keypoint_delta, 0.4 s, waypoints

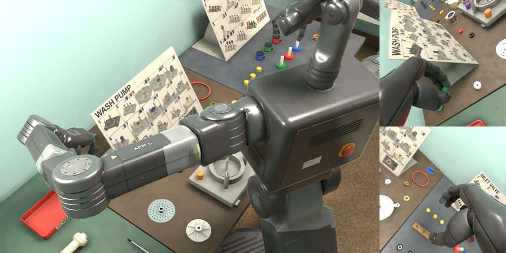R 345 786 1189, 0 100 -1, -90 1 44, 62, tips 15 8 124, 24 85 125, 6 85 125, -9 40 66, -21 39 59. L -299 931 750, 0 100 0, -63 0 -78, 8, tips 16 -35 124, 24 -58 125, 6 -59 125, -10 -42 56, -22 -42 51. Base. Camera 1927, 0 72 69, 100 -1 0

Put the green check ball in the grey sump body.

R501499499495501502503501498t500500500i500500500m500500500r500500500l500500500 L587500460504500508501499488t501490497i499505498m500506497r500500500l501501500 B500500500
